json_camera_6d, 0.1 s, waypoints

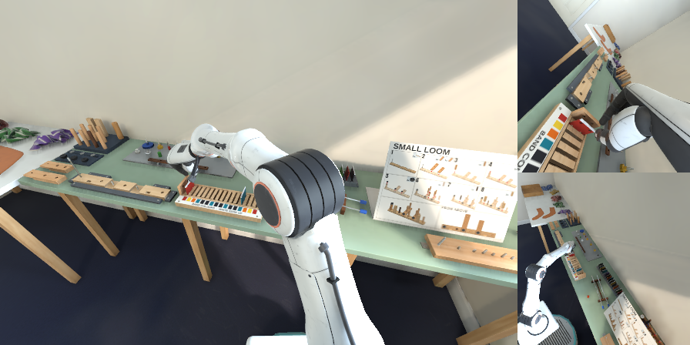R -288 6 858, -2 48 88, -95 -29 14, 1, tips 21 53 176, 22 86 179, 9 64 89, -14 61 79, -32 59 72. Camera 643, 0 -78 -62
{"arm": {"position": [-0.288, 0.006, 0.858], "rotation": [-0.326, 0.828, -0.456, -0.945, -0.293, 0.143], "gripper": 0.001, "thumb": [0.021, 0.053, 0.176], "index": [0.022, 0.086, 0.179], "middle": [0.009, 0.064, 0.089], "ring": [-0.014, 0.061, 0.079], "little": [-0.032, 0.059, 0.072]}}

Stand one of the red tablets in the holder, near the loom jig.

{"arm": {"position": [-0.286, -0.003, 0.851], "rotation": [-0.326, 0.828, -0.456, -0.945, -0.292, 0.144], "gripper": 0.000, "thumb": [0.021, 0.051, 0.176], "index": [0.022, 0.083, 0.178], "middle": [0.009, 0.064, 0.092], "ring": [-0.014, 0.057, 0.084], "little": [-0.031, 0.057, 0.077]}}
